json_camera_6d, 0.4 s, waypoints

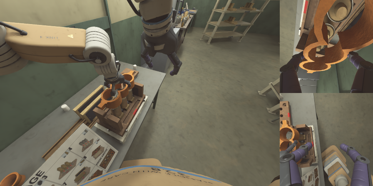R 75 -89 334, 25 36 90, 81 42 -40, 69, tips 0 -43 146, 0 42 147. L -123 -39 549, -3 25 97, -100 5 -4, 96, tips 0 56 147, 0 -57 147. Base. Camera 687, 0 -68 -74
{"right": {"position": [0.075, -0.089, 0.334], "rotation": [0.524, -0.832, 0.182, 0.813, 0.425, -0.398], "gripper": 0.069, "thumb": [0.000, -0.043, 0.146], "index": [0.000, 0.042, 0.147]}, "left": {"position": [-0.123, -0.039, 0.549], "rotation": [0.060, 0.966, -0.253, -0.998, 0.051, -0.045], "gripper": 0.096, "thumb": [0.000, 0.056, 0.147], "index": [0.000, -0.057, 0.147]}, "base": [0.000, 0.000, 0.000]}

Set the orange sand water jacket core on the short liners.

{"right": {"position": [0.076, -0.089, 0.334], "rotation": [0.524, -0.832, 0.183, 0.813, 0.424, -0.398], "gripper": 0.069, "thumb": [0.000, -0.043, 0.146], "index": [0.000, 0.043, 0.147]}, "left": {"position": [-0.123, -0.010, 0.579], "rotation": [0.049, 0.966, -0.254, -0.998, 0.039, -0.044], "gripper": 0.082, "thumb": [0.000, 0.023, 0.144], "index": [0.000, -0.004, 0.138]}, "base": [0.000, 0.000, 0.000]}
